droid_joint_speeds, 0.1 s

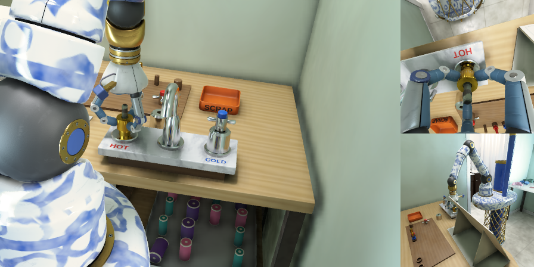R joints 16 27 21 122 -17 33 -29, 444 9 924, 0 0 -100, 70 72 0, 28, tips 0 -22 131, 20 11 132, -18 11 132. Torso joints 582. Base. Camera -282 -191 1372, 85 4 -52, 11 -99 10

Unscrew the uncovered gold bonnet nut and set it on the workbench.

[0.39, 0.08, 0.46, 0.01, -0.40, 0.07, -1.60, 0.91, 0.000, 0.000, 0.000, 0.000, 0.000, 0.000, 0.000, 0.000, 0.000, 0.000, 0.000, 0.000, 0.00]
